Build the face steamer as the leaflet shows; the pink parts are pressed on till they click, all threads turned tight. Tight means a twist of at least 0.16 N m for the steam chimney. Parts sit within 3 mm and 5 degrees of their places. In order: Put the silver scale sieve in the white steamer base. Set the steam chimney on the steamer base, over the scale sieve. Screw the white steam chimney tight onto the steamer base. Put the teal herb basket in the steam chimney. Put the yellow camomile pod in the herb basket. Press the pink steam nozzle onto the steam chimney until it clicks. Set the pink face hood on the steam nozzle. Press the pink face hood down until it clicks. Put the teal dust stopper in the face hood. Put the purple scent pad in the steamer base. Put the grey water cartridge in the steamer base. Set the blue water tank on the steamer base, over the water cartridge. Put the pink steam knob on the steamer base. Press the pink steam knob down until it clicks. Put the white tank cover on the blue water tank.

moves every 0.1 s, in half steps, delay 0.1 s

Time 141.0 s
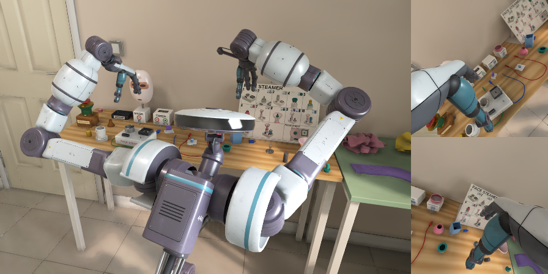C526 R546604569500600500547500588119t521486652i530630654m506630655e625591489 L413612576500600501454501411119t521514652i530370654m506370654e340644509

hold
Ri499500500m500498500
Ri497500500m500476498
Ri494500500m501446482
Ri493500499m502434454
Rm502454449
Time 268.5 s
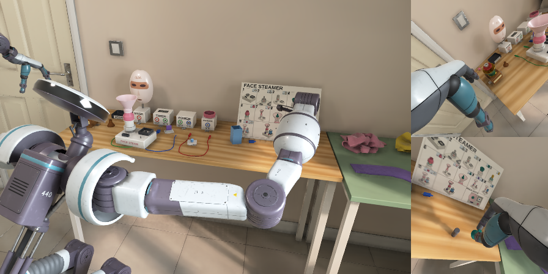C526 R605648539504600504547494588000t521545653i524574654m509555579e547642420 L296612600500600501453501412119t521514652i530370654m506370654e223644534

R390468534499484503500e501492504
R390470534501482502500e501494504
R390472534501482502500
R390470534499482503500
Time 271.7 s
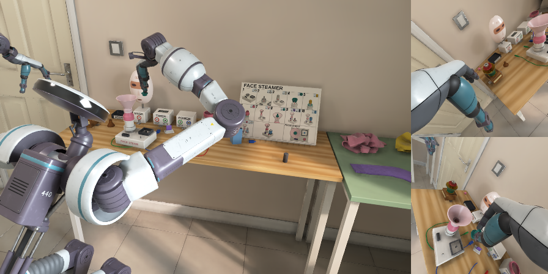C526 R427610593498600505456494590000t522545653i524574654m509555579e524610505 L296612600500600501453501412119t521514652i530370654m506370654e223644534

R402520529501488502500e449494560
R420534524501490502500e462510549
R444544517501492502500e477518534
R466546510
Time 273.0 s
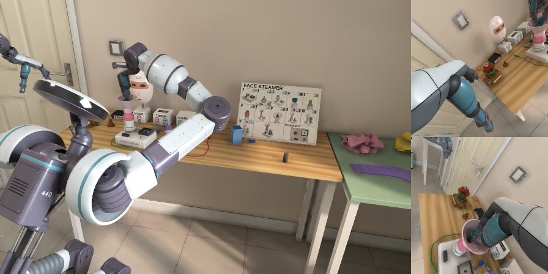C526 R405622599497600505447494585000t522545653i524574654m509555579e512613520 L296612600501600501453501412119t521514652i530370654m506370654e223644534

R503510501501500502500
R503510501
R503512501
R503510501501500502500
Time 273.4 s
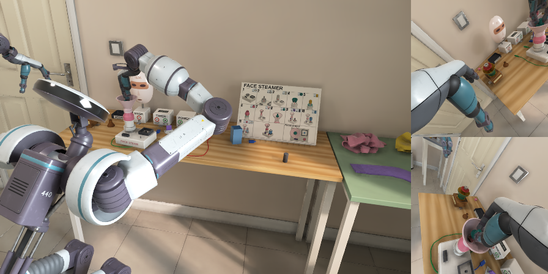C526 R406624599497600506447493585000t522545653i524574654m509555579e513615520 L296612600501600501453501412119t521514652i530370654m506370654e223644534

R503510501
R503510498
R502512499
R500512500
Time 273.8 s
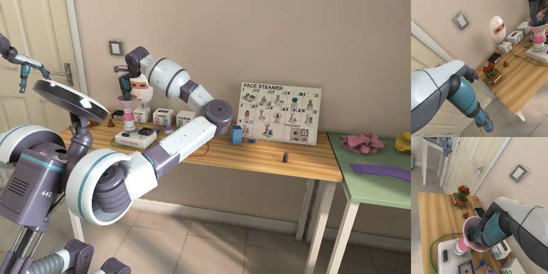C526 R406626599496600506447493585000t522545653i524574654m509555579e514617520 L296612600501600501453501412119t521514652i530370654m506370654e223644534

R500510500
R500510500
R500510500
R501512502
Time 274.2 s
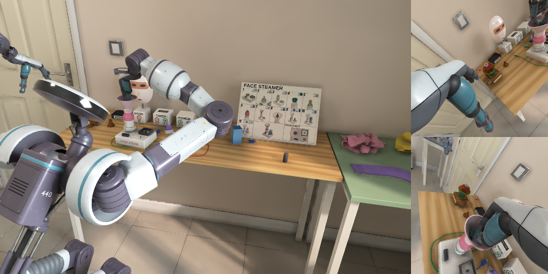C526 R406628599496600506447493585000t522545653i524574654m509555579e515618520 L296612600501600501453501412119t521514652i530370654m506370654e223644534

R500510500
R500510500
hold
R500508500498500501500
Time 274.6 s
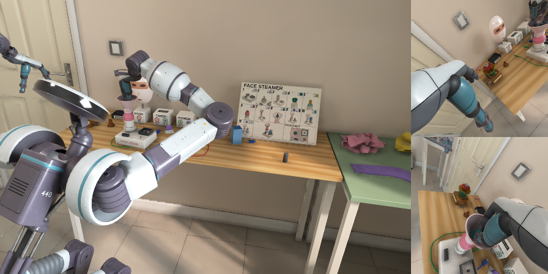C526 R406629599496600506447492585000t522546653i524574654m509555579e515619520 L296612600501600501453501412119t521514652i530370654m506370654e223644534

R500504500
hold
R500500500500500500500
hold
hold
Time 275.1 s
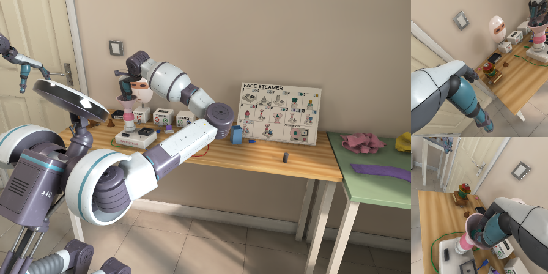C526 R406630599495600506447492585000t522545653i524574654m509555579e515619520 L296612600501600501453501412119t521514652i530370654m506370654e223644534

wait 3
R500500500500502500500t501507498i501493498
Rt500501500i500499500
Rt500499500i500501500
R500500500500498500500
Rt500499500i500501500
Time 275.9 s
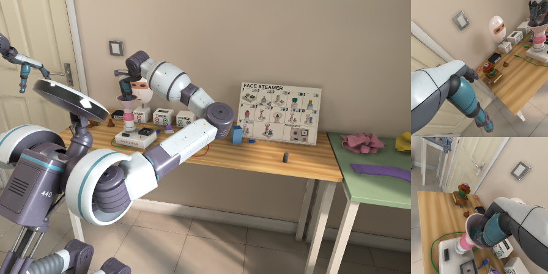C526 R406629599495600506448492585001t522544653i524576655m509555579e515619519 L296612600501600501453501412119t521514652i530370654m506370654e223644534

hold
R498492501504500502500t501499500i500501500
R498482501507500503500
R498478501509500503500
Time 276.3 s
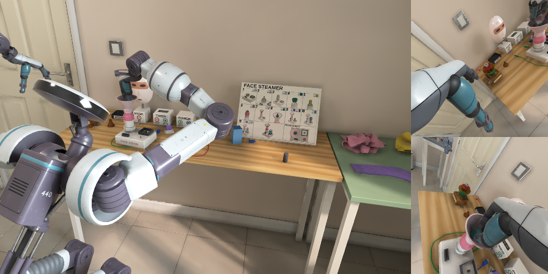C526 R406629599495600507447492585003t522543653i524577655m509555579e515620519 L296612600501600501453501412119t521514652i530370654m506370654e223644534

R497478499509500503500i500499500
R498486501t500499500i500498500m500500501
R500494500t499497500i500499500m500499507
Rm500497506
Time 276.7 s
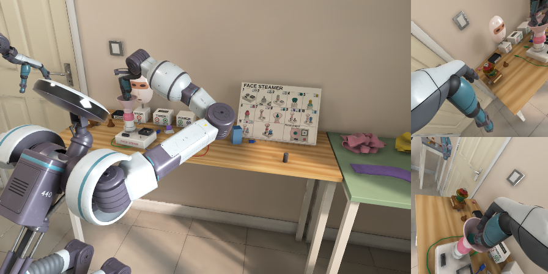C526 R406625599493599512447486584003t523542653i524576655m509555579e516619519 L296612600501600501453501412119t521514652i530370654m506370654e223644534

Rt499498500i499501500m500499508
Rm500501505
Rt499504500i500497500m500501507
R500500500500502500500t499506500i500495500
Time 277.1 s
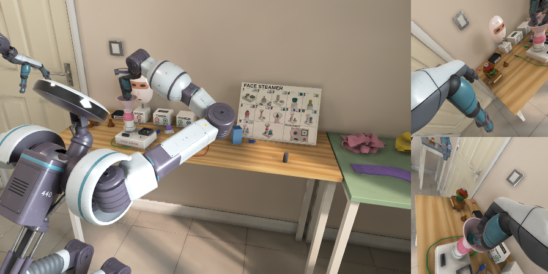C526 R406625599493599512447486584005t522540653i524577655m509554588e516619519 L296612600501600501453501412119t521514652i530370654m506370654e223644534

Ri501495500
Rt500505500i501495500
R500502500t500505500i500495500
R500508500501498502500t500505500i500495500
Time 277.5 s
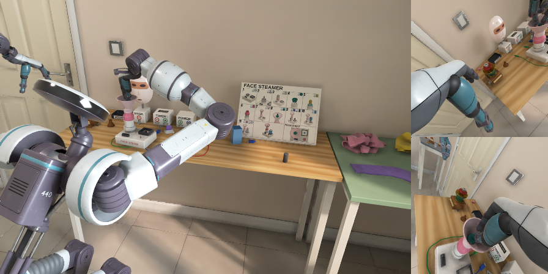C526 R406625599493599512448486584000t521546653i524571655m509554593e516619519 L296612600501600501453501412119t521514652i530370654m506370654e223644534

R500512500t500503500i500496500
R501516502t501506498i501494498m500500499
R499520503t502514495i503485495m500500497
R499524503t502517494i503482493m500499496
